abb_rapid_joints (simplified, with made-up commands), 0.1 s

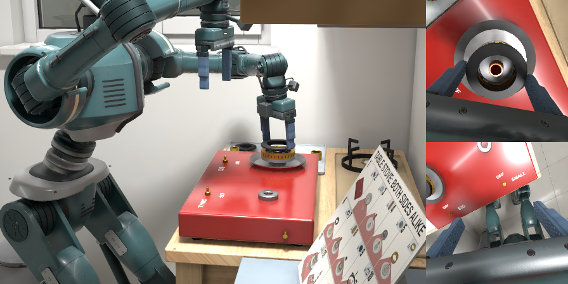R joints 122 11 -87 94 -58 96 -94, 352 26 350, 0 0 -100, 0 -100 0, 110. L joints 73 64 -70 117 -100 100 -70, 410 298 144, 5 10 -99, 86 -51 0, 92. Torso joints 326. Base. Camera 986 -1323 602, -42 87 -26, 90 43 -1
T_ROB_R: MoveAbsJ [121.8,11.0,-86.9,93.8,-58.1,96.4,-94.5], v10, fine, tool0;
T_ROB_R: g_MoveTo 110.0;
T_ROB_L: MoveAbsJ [73.3,63.9,-70.2,117.1,-100.3,99.9,-70.2], v10, fine, tool0;
T_ROB_L: g_MoveTo 92.3;
Set_torso [325.5];
Set_base [0.0,0.0,0.0];

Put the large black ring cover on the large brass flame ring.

T_ROB_L: MoveAbsJ [72.2,64.0,-70.7,117.1,-101.3,98.7,-70.2], v60, fine, tool0;
T_ROB_L: g_MoveTo 87.5;
Set_base [-0.1,0.0,0.0];
